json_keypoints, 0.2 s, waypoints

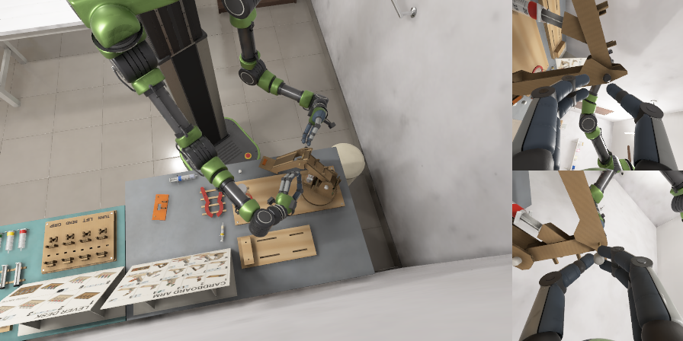R 642 19 1068, -47 88 0, -62 -33 71, 4, tips 0 -12 145, 12 9 146, -12 9 146. L 552 168 1050, 48 -88 0, 23 12 97, 24, tips 0 22 145, 12 -20 146, -12 -20 146. Base. Camera 853 -328 2096, -29 22 -93, 63 78 -1
{"right": {"points": [698.4, -86.5, 1068.5, 649.4, 23.4, 1060.0, 634.5, 15.5, 1076.9], "thumb": [0.0, -12.3, 144.9], "index": [11.5, 8.5, 146.0], "middle": [-11.5, 8.8, 146.0]}, "left": {"points": [494.8, 273.2, 1050.4, 557.5, 170.8, 1071.6, 547.3, 165.2, 1028.8], "thumb": [0.0, 21.5, 145.3], "index": [11.5, -19.9, 146.3], "middle": [-11.5, -19.9, 146.3]}, "base": [0.0, 0.0, 0.000]}

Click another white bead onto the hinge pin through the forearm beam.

{"right": {"points": [699.1, -86.5, 1069.0, 648.9, 22.7, 1061.9, 636.4, 16.1, 1076.0], "thumb": [0.0, -5.1, 142.3], "index": [11.5, 1.3, 142.8], "middle": [-11.5, 3.2, 143.8]}, "left": {"points": [495.2, 272.6, 1050.4, 557.9, 170.1, 1071.5, 547.8, 164.6, 1028.9], "thumb": [0.0, 21.2, 144.5], "index": [11.5, -20.1, 146.2], "middle": [-11.5, -20.1, 146.2]}, "base": [0.1, 0.7, 0.000]}
